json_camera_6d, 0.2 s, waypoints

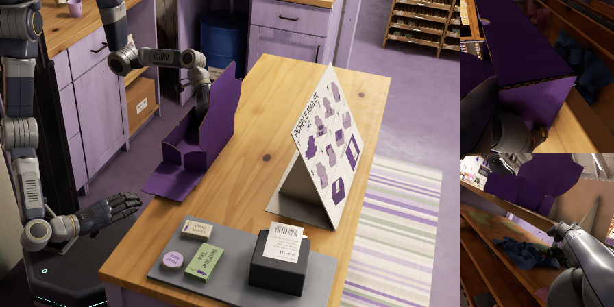R -319 179 1414, 42 30 86, 74 -66 -13, 96, tips 15 -36 106, 21 130 107, 4 130 108, -13 131 104, -30 124 85. L -30 -88 1632, 67 69 28, 33 -61 72, 4, tips 15 -39 124, 21 -58 124, 4 -57 126, -13 -57 121, -27 -57 109. Base. Camera 1810, 4 -81 -59
{"right": {"position": [-0.319, 0.179, 1.414], "rotation": [-0.529, -0.686, 0.500, 0.738, -0.662, -0.129], "gripper": 0.096, "thumb": [0.015, -0.036, 0.106], "index": [0.021, 0.130, 0.107], "middle": [0.004, 0.130, 0.108], "ring": [-0.013, 0.131, 0.104], "little": [-0.030, 0.124, 0.085]}, "left": {"position": [-0.030, -0.088, 1.632], "rotation": [-0.665, 0.391, 0.636, 0.326, -0.614, 0.719], "gripper": 0.004, "thumb": [0.015, -0.039, 0.124], "index": [0.021, -0.058, 0.124], "middle": [0.004, -0.057, 0.126], "ring": [-0.013, -0.057, 0.121], "little": [-0.027, -0.057, 0.109]}, "base": [0.000, 0.000, 0.000]}

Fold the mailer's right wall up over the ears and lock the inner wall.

{"right": {"position": [-0.295, 0.179, 1.423], "rotation": [-0.530, -0.685, 0.499, 0.737, -0.664, -0.129], "gripper": 0.096, "thumb": [0.015, -0.037, 0.106], "index": [0.021, 0.130, 0.107], "middle": [0.004, 0.130, 0.108], "ring": [-0.013, 0.131, 0.105], "little": [-0.031, 0.125, 0.084]}, "left": {"position": [-0.030, -0.084, 1.635], "rotation": [-0.659, 0.399, 0.638, 0.327, -0.612, 0.720], "gripper": 0.000, "thumb": [0.018, -0.065, 0.111], "index": [0.020, -0.048, 0.120], "middle": [0.005, -0.047, 0.121], "ring": [-0.012, -0.054, 0.120], "little": [-0.027, -0.057, 0.109]}, "base": [0.000, 0.000, 0.000]}
